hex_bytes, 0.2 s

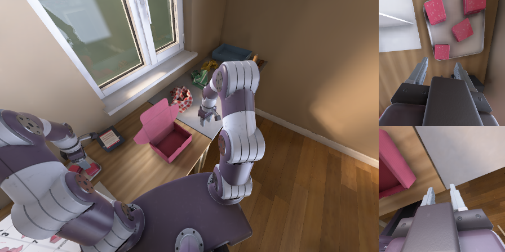R 99 612 474, 0 100 1, 77 -1 63, 40. L -529 621 232, -15 98 -14, -62 1 78, 68. Base. Camera 1516, 0 81 59, 100 0 0

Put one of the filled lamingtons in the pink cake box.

8008008008008008009368C382D8528787FD5A547E800800800
